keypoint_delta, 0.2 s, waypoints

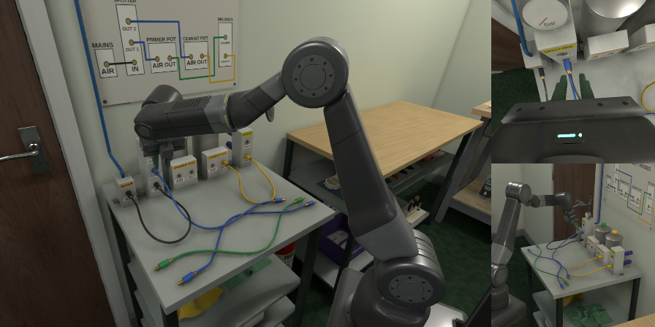R -232 410 726, -21 91 36, 86 0 51, 23. Camera 1398, 2 48 88, 100 -4 0

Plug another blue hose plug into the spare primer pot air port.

R525493489512500514518500501
